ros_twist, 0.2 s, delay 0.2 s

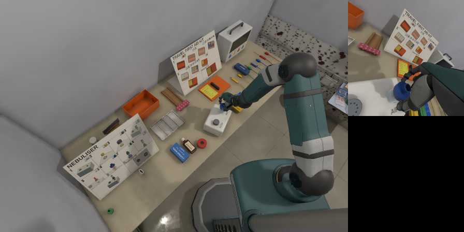R 567 87 945, 0 0 -100, 99 14 0, 29, tips 6 14 125, 26 73 126, 6 44 70. Base. Camera -32 446 1904, 50 -4 -87, -8 -100 1

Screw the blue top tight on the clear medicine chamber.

twist: {linear: {x: 0.000, y: 0.000, z: 0.000}, angular: {x: 0.00, y: 0.00, z: 0.00}}
gripper: {position: 0.000}
thumb: {thumb_x: 0.044, thumb_y: 0.067, thumb_z: -0.004}
index: {index_x: -0.039, index_y: -0.066, index_z: -0.016}
middle: {middle_x: 0.000, middle_y: 0.000, middle_z: 0.000}
cmd_vel: {linear: {x: 0.000, y: 0.000}, angular: {z: 0.00}}
